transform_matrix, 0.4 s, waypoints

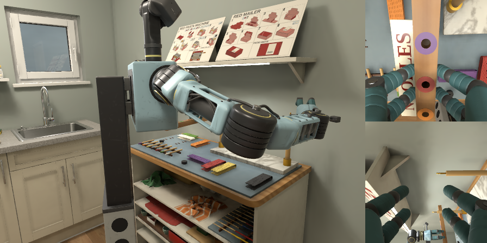R 569 -178 1213, 55 83 0, 0 0 -100, 45, tips 19 -31 131, 19 31 131, -19 31 131, -19 -31 131. L 350 414 1100, 3 2 -100, 40 -92 0, 21, tips 19 18 130, 19 -19 131, -19 -19 131, -19 18 131. Base. Camera -85 -911 1368, 25 95 -20, 96 -26 -2
right matrix: 0.832 -0.002 0.555 0.569 -0.555 0.001 0.832 -0.178 -0.002 -1.000 0.000 1.213; gripper: 0.045; thumb: 0.019 -0.031 0.131; index: 0.019 0.031 0.131; middle: -0.019 0.031 0.131; ring: -0.019 -0.031 0.131
left matrix: 0.916 0.400 0.035 0.350 0.399 -0.917 0.019 0.414 0.040 -0.004 -0.999 1.100; gripper: 0.021; thumb: 0.019 0.018 0.130; index: 0.019 -0.019 0.131; middle: -0.019 -0.019 0.131; ring: -0.019 0.018 0.131
base: 0.000 0.000 0.000

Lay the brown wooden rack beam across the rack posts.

right matrix: 0.832 -0.002 0.555 0.569 -0.555 0.000 0.832 -0.178 -0.002 -1.000 -0.001 1.213; gripper: 0.046
left matrix: 0.964 0.044 0.260 0.372 0.002 -0.987 0.158 0.454 0.264 -0.152 -0.952 1.170; gripper: 0.006; thumb: 0.019 -0.014 0.112; index: 0.019 0.025 0.098; middle: -0.019 0.025 0.098; ring: -0.019 -0.026 0.098
